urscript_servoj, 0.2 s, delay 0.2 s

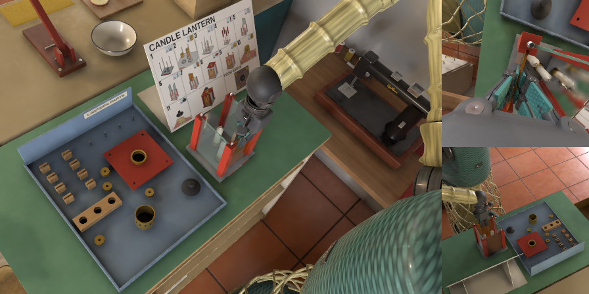R joints 132 46 37 134 -80 -58 -10, 527 -202 162, -1 0 -100, 99 -16 -1, 3. Torso joints 725. Base. Camera 356 394 1056, 19 -50 -85, -79 -59 17
servoj([2.3105, 0.7977, 0.6525, 2.3346, -1.3914, -1.0052, -0.1669])
rq_move(249)
set_torso([0.725])
set_base([0.000, 0.000, 0.0000])

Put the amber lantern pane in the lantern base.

rq_move(215)
set_base([0.000, 0.000, 0.0003])
